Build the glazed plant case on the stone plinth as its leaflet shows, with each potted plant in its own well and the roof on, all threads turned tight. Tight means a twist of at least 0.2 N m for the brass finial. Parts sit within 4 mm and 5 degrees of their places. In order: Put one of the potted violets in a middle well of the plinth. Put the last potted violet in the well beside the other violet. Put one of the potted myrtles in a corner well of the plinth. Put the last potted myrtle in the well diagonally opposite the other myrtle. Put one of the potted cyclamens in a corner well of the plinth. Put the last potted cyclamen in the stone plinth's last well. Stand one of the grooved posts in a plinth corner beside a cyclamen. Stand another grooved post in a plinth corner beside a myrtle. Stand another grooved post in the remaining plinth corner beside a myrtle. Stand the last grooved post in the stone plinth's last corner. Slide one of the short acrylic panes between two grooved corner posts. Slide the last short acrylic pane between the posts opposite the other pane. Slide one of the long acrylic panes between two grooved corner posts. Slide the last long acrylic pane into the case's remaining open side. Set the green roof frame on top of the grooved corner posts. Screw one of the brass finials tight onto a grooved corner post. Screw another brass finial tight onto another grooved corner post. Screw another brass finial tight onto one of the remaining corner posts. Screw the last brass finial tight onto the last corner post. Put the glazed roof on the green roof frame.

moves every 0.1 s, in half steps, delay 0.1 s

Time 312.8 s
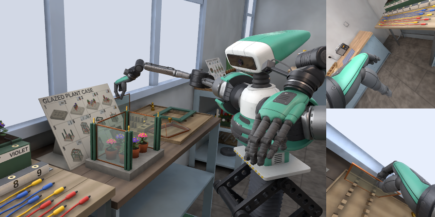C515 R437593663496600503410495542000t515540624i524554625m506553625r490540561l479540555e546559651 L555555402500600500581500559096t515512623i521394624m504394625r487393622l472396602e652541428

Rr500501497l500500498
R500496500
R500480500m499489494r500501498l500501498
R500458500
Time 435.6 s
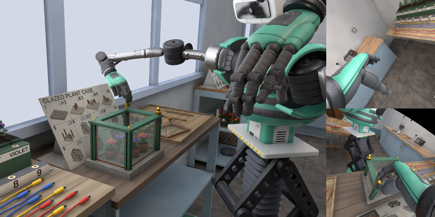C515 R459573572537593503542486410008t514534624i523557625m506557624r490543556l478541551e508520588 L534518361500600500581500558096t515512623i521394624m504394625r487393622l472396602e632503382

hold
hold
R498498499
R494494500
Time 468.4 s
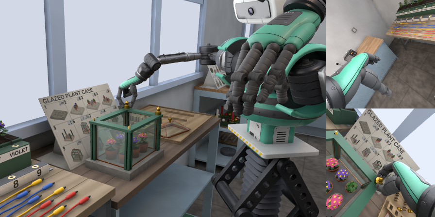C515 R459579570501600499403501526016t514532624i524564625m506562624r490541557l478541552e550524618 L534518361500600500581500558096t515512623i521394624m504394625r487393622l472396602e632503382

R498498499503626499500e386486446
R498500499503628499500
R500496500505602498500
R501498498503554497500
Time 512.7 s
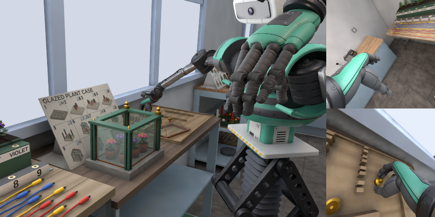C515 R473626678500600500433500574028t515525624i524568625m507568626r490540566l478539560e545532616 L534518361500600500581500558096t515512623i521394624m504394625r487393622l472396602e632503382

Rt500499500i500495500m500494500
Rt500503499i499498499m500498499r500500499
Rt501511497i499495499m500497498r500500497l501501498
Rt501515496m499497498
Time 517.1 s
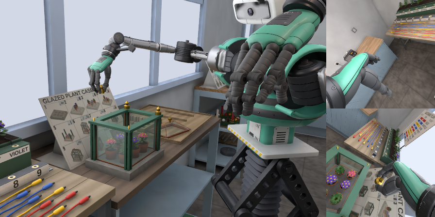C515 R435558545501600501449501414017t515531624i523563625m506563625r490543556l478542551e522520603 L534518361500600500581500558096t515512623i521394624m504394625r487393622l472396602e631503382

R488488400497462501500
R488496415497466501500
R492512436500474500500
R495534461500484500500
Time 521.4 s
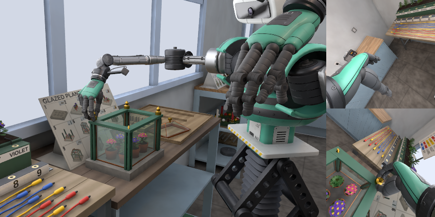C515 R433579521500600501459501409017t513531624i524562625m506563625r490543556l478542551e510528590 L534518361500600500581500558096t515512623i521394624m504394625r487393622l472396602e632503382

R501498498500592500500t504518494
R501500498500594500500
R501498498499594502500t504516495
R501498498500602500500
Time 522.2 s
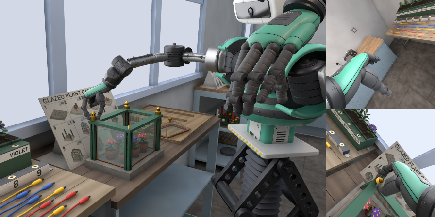C515 R433579521500600500402500522017t513531624i525562625m507563625r490543556l478542551e509524588 L534518361500600500581500558096t515512623i521394624m504394625r487393622l472396602e632503382

R501498498503624499500e454504396
R501498498501622498500t505517495m500493498
R500498500501622498500t505518494i497489496e468506385
R503498499503590499500
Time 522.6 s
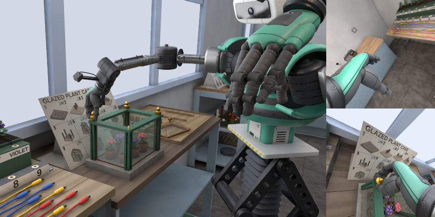C515 R433579521500600499451501587017t514531624i524562625m506563625r490543556l478542551e500525569 L534518361500600500581500558096t515512623i521394624m504394625r487393622l472396602e632503382

R503498499503544499500t505517494i498490496
R503498499501512498500
Rt505517495
R502498501
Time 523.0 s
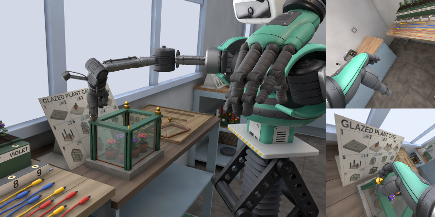C515 R433579521500600500480500598017t515531624i524563625m506563625r490543556l478542551e497525558 L534518361500600500581500558096t515512623i521394624m504394625r487393622l472396602e632503382

Rt502512497i498493498m500496498
R500498500501498498500t500503499i499498499m500499499
R500498500500492500500t499500500i500501500m500501500
R502496501500478500500t500499500i500501500m500502500e502488520
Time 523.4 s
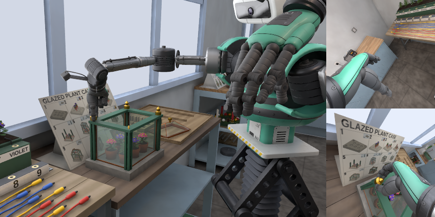C515 R433579521501600500479500598018t515530624i524564625m505563625r490543556l478542551e497525558 L534518361500600500581500558096t515512623i521394624m504394625r487393622l472396602e632503382

R502494501500458500500t500498500i500501500m500502500
R499494502500422500500t500498500i500502500m500502500
R499496502498394499500t500495500i500505500m500505500r500499502l500499501
R501498503498378499500r500498506l500499503e538484607
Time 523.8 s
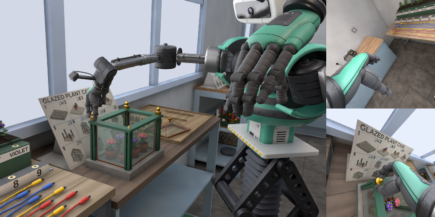C515 R433578521500600501443500582024t515527624i524566625m505566625r490543556l478542551e499523566 L534518361500600500581500558096t515512623i521394624m504394625r487393622l472396602e632503382

R502500501498376499500m501503500r500499505l500499503
R502500501500376500500r500499503l501498504
R502500501500378500500r500500502l501499505
R500500500498384499500r500500502
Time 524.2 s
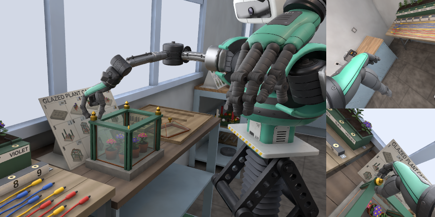C515 R433578521501600501401501512031t515524624i524570625m506570625r490541561l479539556e507522586 L534518361500600500581500558096t515512623i521394624m504394625r487393622l472396602e632503382

R500500500498392499500r500500502l500500502e531504541
R497498501497400501500r500500502l500500502
R497498501497404501500r500500502
R497498501496406498500r500500502
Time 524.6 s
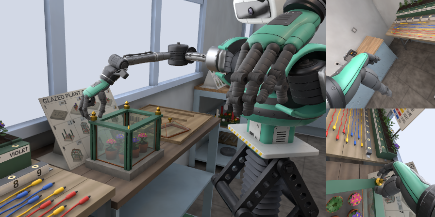C515 R433578521500600502419501442032t515524624i524570625m506570625r490541564l479539559e513523594 L534518361500600500581500558096t515512623i521394624m504394625r487393622l472396602e632503382

R497500501496406498500
R498500499498404499500
R500504500499396497500
R501506498499384497500
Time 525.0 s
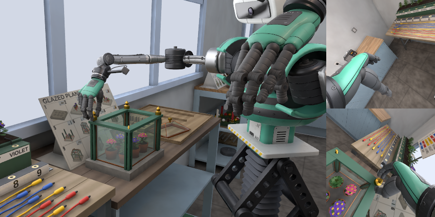C515 R433578521500600501471501404032t515524624i524570625m506570625r490541566l479539560e510527590 L534518361500600500581500558096t515512623i521394624m504394625r487393622l472396602e632503382

R501506498498406499500
R502502496498450499500
hold
hold
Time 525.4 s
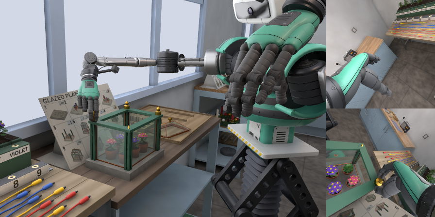C515 R433579521500600500522499403032t515524624i524570625m506570625r490541566l479539560e502530574 L533518361500600500581500558096t515512623i521394624m504394625r487393622l472396602e632503382

hold
hold
hold
R498502499
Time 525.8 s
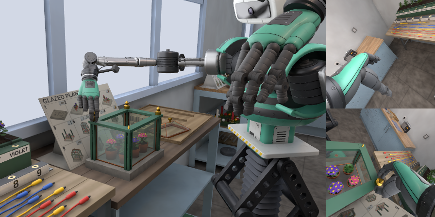C515 R433579521500600500522500402032t515524624i524570625m506570625r490541566l479539560e501530574 L534518361500600500581500558096t515512623i521394624m504394625r487393622l472396602e632503382

hold
hold
hold
R499500502500502500500t500503500i499497500m500496500
R499500502500506500500t500505500i499496500m500495500
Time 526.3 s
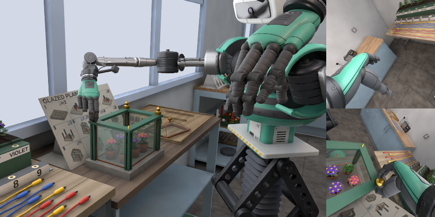C515 R433579521500600500522500402032t515524624i524570625m506570625r490541566l479539560e501530574 L534518361500600500581500558096t515512623i521394624m504394625r487393622l472396602e632503382

R500500500500512500500i500496500m500495500
R500498500500518500500t500504500i500496500m500495500
R500498500500534500500t500504500i500496500m500496500
R500498500499554502500t500501500i500501500m500499500
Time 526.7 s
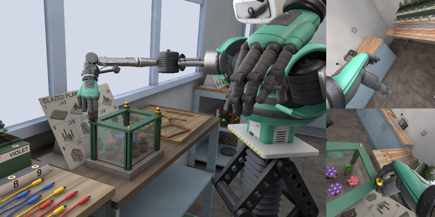C515 R433579521501600500515500401022t515528624i524565625m506564626r490541566l479539560e502530576 L534518361500600500581500558096t515512623i521394624m504394625r487393622l472396602e632503382

R499500502501580503500t501508498i499498499m500497498r500500499l500500499
R502500501500598500500t502515495i499494498m499494497r500500497l500500497
R502498501499602502500t502518494i499491497m499492496l501500497e539476562
R503498499499598502500i499490497r500500497
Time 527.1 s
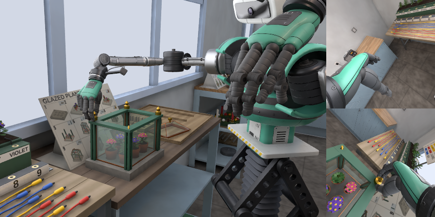C515 R433579521501600501465501406017t514531624i523565625m506562624r490541564l478539559e509530589 L534518361500600500581500558096t515512623i521394624m504394625r487393622l472396602e632503382

R502498496499596502500t503516495i498489497m500493498r500500497l501501498
R500496496499596502500t504516495i498489497m500495499l500500498
R500496496499596502500r500500497l500500498
R499498497500602500500t505517494l500500498
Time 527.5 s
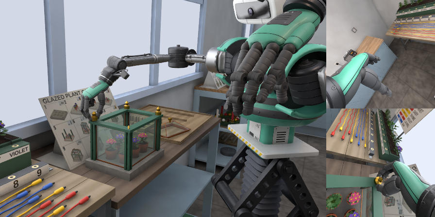C515 R433579522501600500415501448015t513532624i524564625m505559624r490541561l479540556e514525595 L534518361500600500581500558096t515512623i521394624m504394625r487393622l472396602e631503382

R497498497502612501500i498491497r500501497l500501498
R496498494502618501500
R496496494502620501500t505517495m501497499r499501498l500501498
R495496496502620501500e451502404
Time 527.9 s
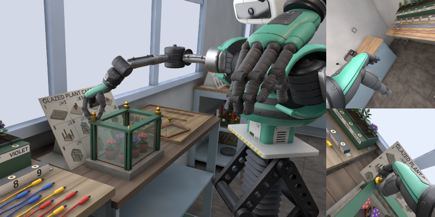C515 R434579522501600500402501519015t512531624i524563625m505558624r491541558l479541553e508526587 L534518362500600500581500558096t515512623i521394624m504394625r487393622l472396602e631503382

R495496496502620501500t506518494r499501499
R493496495502620501500
R496498494503614499500t507517495i499492498r500501499l500501499e470504386
R496498494503578499500t508516495m500496498
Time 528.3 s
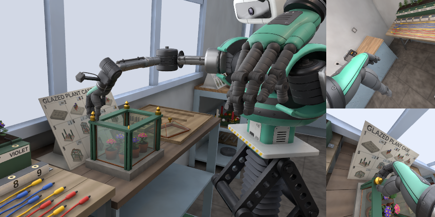C515 R434579522500600499447501585015t511531624i524563625m506559624r490542556l478541552e499527568 L534518361500600500581500558096t515512623i521394624m504394625r487393622l472396602e632503382

hold
R496498498500508500500t508514496r500501500
Ri498491497
hold
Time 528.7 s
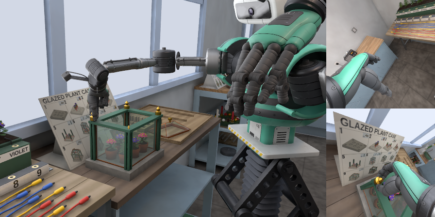C515 R434579521500600500479500598015t512532623i524564625m506560624r490543556l478542551e497527558 L534518361500600500581500558096t515512623i521394624m504394625r487393622l472396602e631503382

R498500499
hold
hold
hold
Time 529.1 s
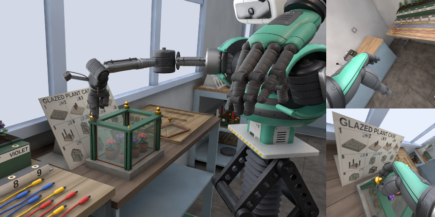C515 R434579521500600500480500598015t514532624i524564625m506559624r490543556l478542551e497527559 L534518361500600500581500558096t515512623i521394624m504394625r487393622l472396602e631503382

R496498500500498500500t504509497i499494498m500498499
R494496500500494500500t501502500i500499500m500499500e499488502
R494494498501482498500t500499500i500501500m500501500e502478512
R496492498501464498500t500499500i500501500m500502500
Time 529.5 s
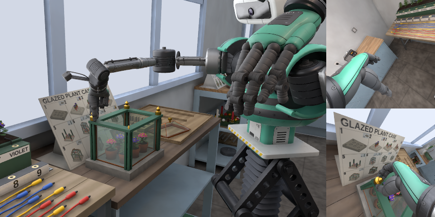C515 R434579521500600500477500597017t513530624i524565625m506560624r490543556l478542551e497527559 L534518361500600500581500558096t515512623i521394624m504394625r487393622l472396602e631503382

R497492501501428498500t501499500i500502500m500502500
R500494500500396500500t501498500i500503500m500501500e527486596
R502496501500380500500t501495500i500505500m500506500r500499502l500499501
R502498501498376499500t501494500i500503500m501508500r500496504l501498505
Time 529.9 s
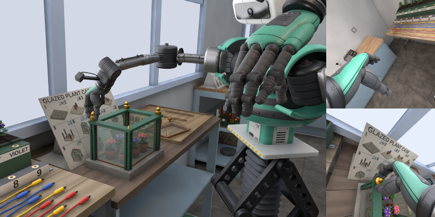C515 R433578521500600501430500572023t514528624i524568625m506564625r490543556l478542551e500523571 L533518361500600500581500558096t515512623i521394624m504394625r487393622l472396602e631503381

R502500501499376497500t501496500m501507500r500499505l500499503
R499500502500378500500m500502500r500499503l501499505
R497500501500384500500r500500502l501499504
R497500501498392499500m500499500r500500502e534502544
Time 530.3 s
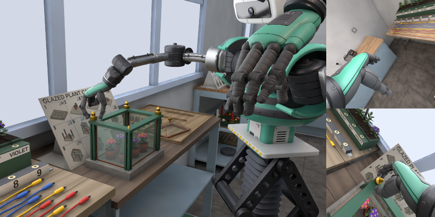C515 R434578521500600501400500495033t515523624i524570625m506571625r490541561l478540556e509524589 L534518361500600500581500558096t515512623i521394624m504394625r487393622l472396602e632503382

R497500501498398499500r500500502l500500502
R497500501498402499500r500500502
R497502501498404499500r500500502l500500501
R497500501496404498500r500500502
